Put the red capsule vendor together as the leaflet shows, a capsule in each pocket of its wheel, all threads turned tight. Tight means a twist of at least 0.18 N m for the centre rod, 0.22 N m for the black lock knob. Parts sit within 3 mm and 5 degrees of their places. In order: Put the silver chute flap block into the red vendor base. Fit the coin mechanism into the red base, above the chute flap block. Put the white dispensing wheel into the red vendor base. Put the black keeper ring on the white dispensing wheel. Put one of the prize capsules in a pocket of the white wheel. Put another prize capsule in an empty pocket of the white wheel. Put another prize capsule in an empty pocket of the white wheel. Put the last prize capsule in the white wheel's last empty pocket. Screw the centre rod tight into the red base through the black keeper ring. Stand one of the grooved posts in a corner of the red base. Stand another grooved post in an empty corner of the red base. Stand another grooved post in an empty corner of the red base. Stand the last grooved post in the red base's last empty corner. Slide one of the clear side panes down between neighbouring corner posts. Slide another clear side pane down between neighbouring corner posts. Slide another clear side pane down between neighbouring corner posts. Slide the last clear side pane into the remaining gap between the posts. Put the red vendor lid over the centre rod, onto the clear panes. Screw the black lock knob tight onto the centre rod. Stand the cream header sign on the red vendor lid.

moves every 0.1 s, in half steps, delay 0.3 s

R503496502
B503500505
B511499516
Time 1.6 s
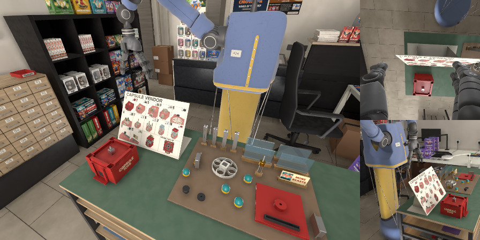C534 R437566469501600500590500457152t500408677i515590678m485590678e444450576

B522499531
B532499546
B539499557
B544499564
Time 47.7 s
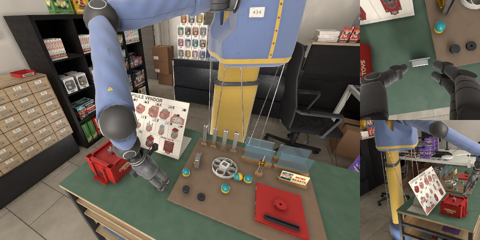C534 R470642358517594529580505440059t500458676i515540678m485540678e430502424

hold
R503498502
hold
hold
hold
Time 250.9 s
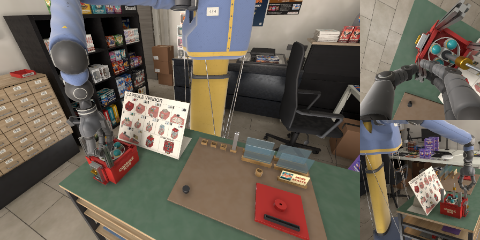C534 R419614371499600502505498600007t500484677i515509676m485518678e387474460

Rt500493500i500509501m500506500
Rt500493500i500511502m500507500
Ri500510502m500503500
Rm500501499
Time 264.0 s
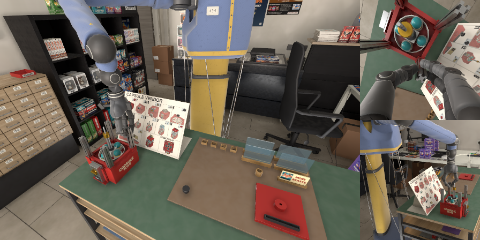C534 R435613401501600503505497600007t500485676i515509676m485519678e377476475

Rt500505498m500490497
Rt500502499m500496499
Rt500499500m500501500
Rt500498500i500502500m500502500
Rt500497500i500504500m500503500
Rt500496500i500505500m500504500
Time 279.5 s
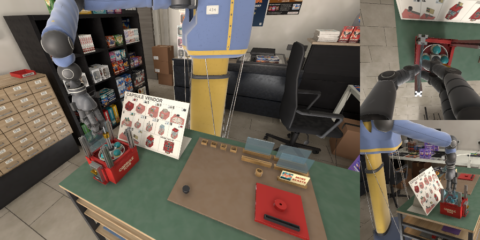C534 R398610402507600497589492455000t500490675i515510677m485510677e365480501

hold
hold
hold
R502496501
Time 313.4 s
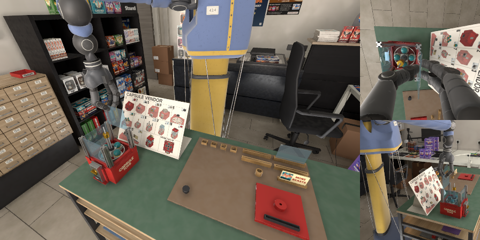C534 R417586412502600508546492588000t500489676i515509678m485509677e367467496

R502554504
R502548504
R503540502
R503532502498502499500
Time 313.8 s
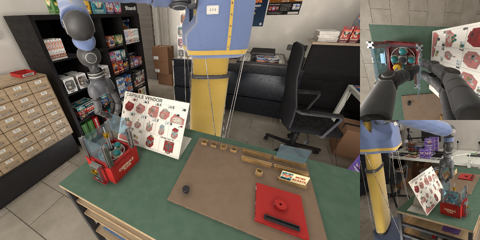C534 R417598412502600509546491588000t500489676i515509678m485509677e368469492

R503522502
R501512503
R502506501
R503502502
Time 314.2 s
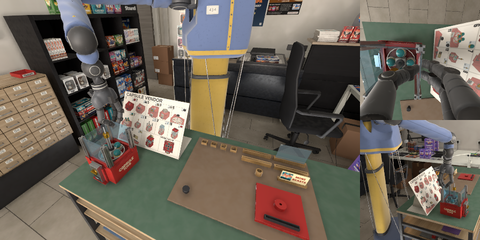C534 R417608412502600509546491588000t500489676i515509678m485509677e369473490

hold
R503498502
hold
hold
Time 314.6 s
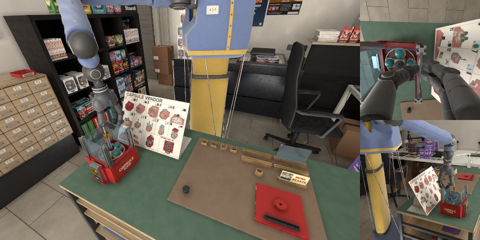C534 R417610412503600508547491588000t500489676i515509678m485509677e369474490

Rt500522489i500482492m500483492
Rt500508497i500493498m500494498
Rt500499500i500501500m500501500
Rt500498500i500502500m500502500
Rt500497500i500503500m500503500
Rt500496500i500504500m500504500
Rt500493500i500508500m500507500
Rt500495500i500506499m500505500
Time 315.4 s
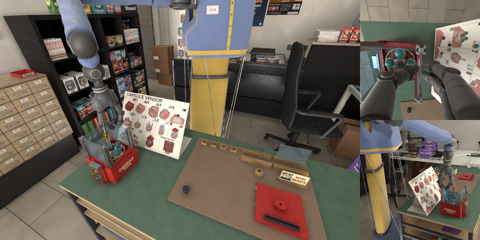C534 R417610412503600508547492588002t500487676i515511679m485511678e369474490

hold
Ri500501500
R501494503m500501500
R502482501e500488500
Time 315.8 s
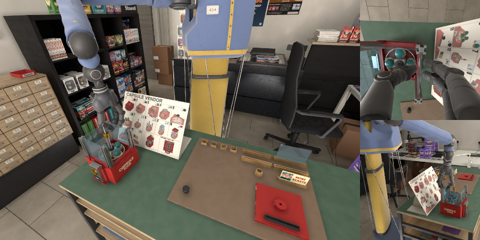C534 R417611412503600508547492588014t500481676i515517678m485517678e369474489

R503470502e501488503
R511460502e499490502
R522456503
R544458499
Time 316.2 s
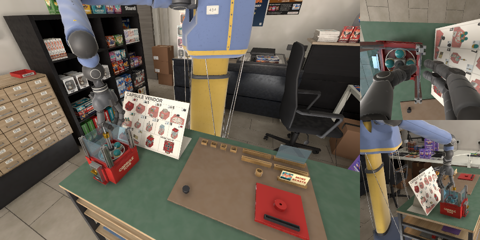C534 R417609412503600508547492588016t500480676i515519678m485518678e369473490

R567466497t500496500i500503500m500503500
R592470492
R609480492502498501500t500497500e532488435
R621490492e544488421
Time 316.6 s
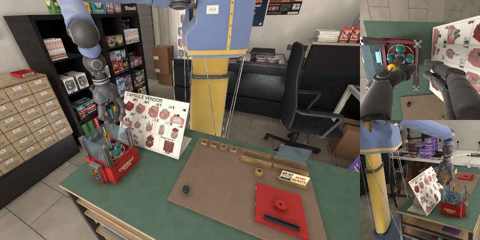C534 R422601412503600508547492588016t500480676i515518678m485519678e370470490

R628498492e549498417
R630504493501498498500e550502418
R627506494e560502415
R627508494e564508415
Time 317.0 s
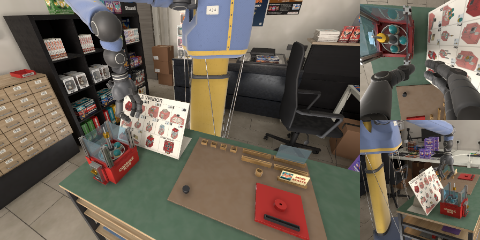C534 R444597409502600508546492588022t500477677i515521678m485521678e377467475

R630508493499498497500e566512419
R630510493e574512419
R628510492501498498500e581514419
R628508492501498498500e586516423
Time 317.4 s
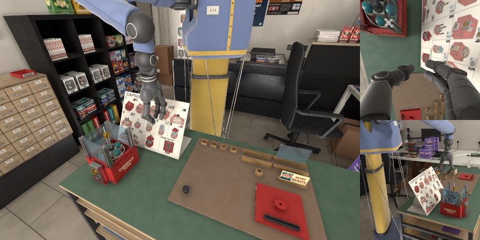C534 R472599407502600509545491589022t500477677i515521678m485521678e390467455

R627508494e587516428
R627508494499498497500
R627510494
R627508494501498498500e598520440
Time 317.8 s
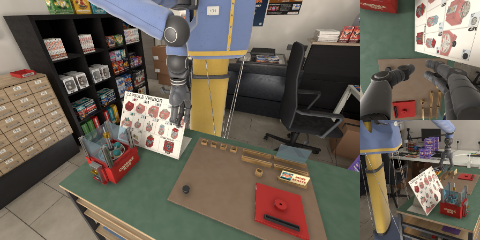C534 R500602405502600510544490589022t500477677i515521678m485521678e409470436

R628508492e603516444
R630508493498498499500
R628510492498498499500
R627508491498498499500e609522460
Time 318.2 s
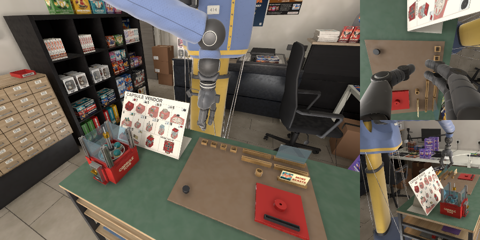C534 R528604403503599510542489590022t500477677i515521678m485521678e432474421

R627510494499498497500e610520465
R629508495499498497500e614518470
R628508492
R628510492498498499500
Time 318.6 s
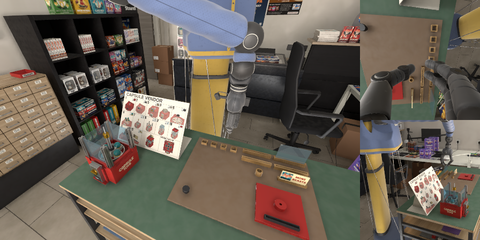C534 R556607400503599511541489591022t500477677i515521678m485521678e457478410

R627512494
R627512494498498499500e619520495
R625516493e623520500
R623522493e621528507
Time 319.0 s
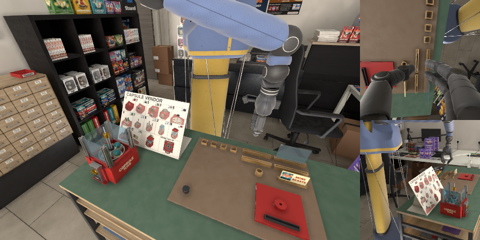C534 R584609398503599511540489591022t500477677i515521678m485521678e483482405

R614528495499500497500e613536511
R595534494e595534516
R575538495
R549536499
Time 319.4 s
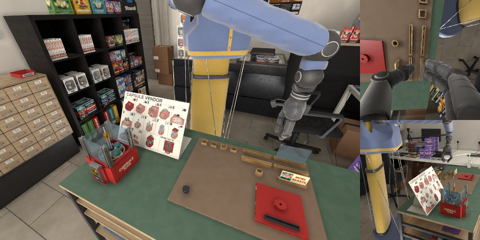C534 R612614396503599512539488591022t500477677i515521678m485521678e511487404

R526532501
R510522499
R501512498
R499506502
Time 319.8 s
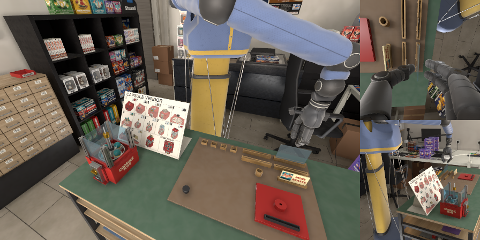C534 R629622394504599512539487591022t500477677i515521678m485521678e529494408

hold
hold
hold
hold
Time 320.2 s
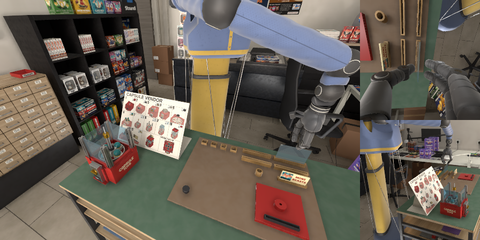C534 R631626394504599511539488591022t500477677i515521678m485521678e530496409

hold
R496500502
hold
R499498502
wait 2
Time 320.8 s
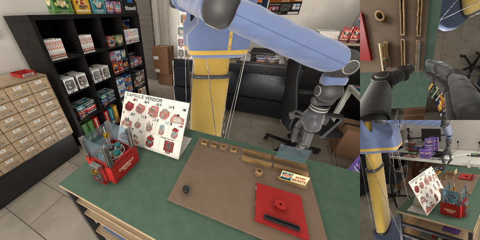C534 R630626394504599511539488591022t500477677i515521678m485521678e530497408

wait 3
R501516503
R501534503500498500500
R501538503
R502528501
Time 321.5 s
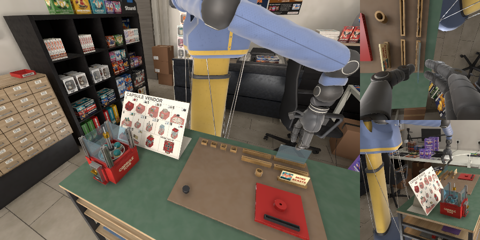C534 R630626394504599511539488591022t500477677i515521678m485521678e530497408

R501516503
R499508504t500504500i500495500m500496500
Rt500505500m500495500
Rt500505500i500495500
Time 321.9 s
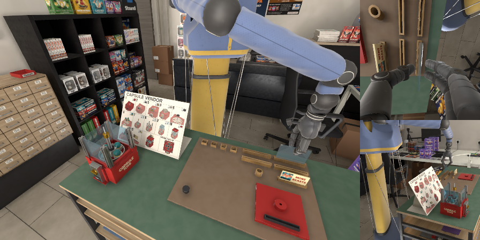C534 R630634394504599512538488592022t500477677i515521678m485521678e531501410

Rt500505500i500494500m500495500
Rt500505500i500494500m500495500
Rt500505500i500494500m500495500
Rt500505500i500494500m500495500
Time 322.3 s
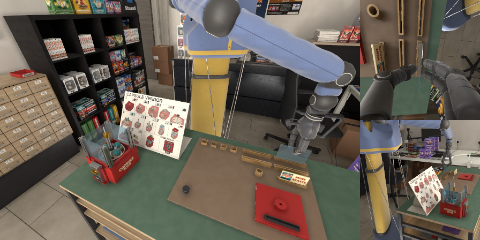C534 R630635394504599511538488592013t500482677i515517678m485517678e531502410

Rt500505500i500495500m500495500
Rt500499500i500499499m500495500
Rt500506497i500494497m500496498
Rt500518491i500485493m500488494
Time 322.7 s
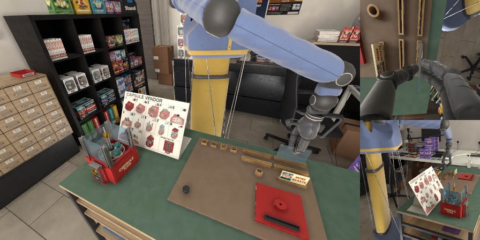C534 R630635394504599511538488592002t500487677i515511679m485511678e531502410

Rt500529484i500478489m500481489
R501496503t500530483i500476488m500478489
R499482502
R497468501
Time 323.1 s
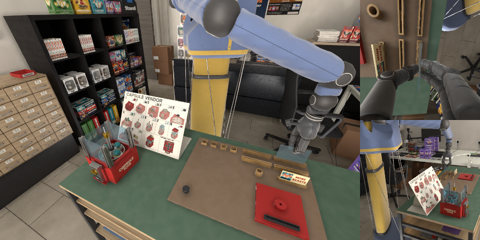C534 R630635394504599511538488592000t500488676i515509678m485509678e531502410

R487458501
R473454501
R448450499500496500500e449462483
R425452498502494501500e430458482
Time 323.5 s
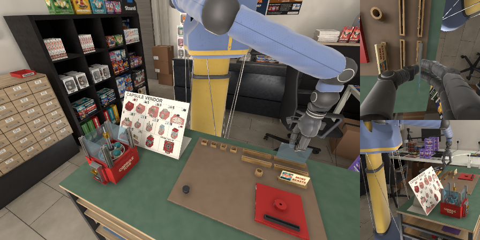C534 R630631394504599511538488592000t500489676i515509678m485509677e530500409

R403452497502490501500e410458483
R389454497500484500500e396456486
R380458496500478500500e397458489
R377464497502474501500e400454495
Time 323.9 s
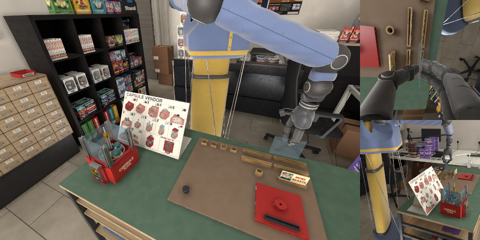C534 R616620393504599511535488593000t500489676i515509678m485509677e518492406

R377466497502472501500
R378464495501468503500
R377466497501466503500
R377466497501468503500
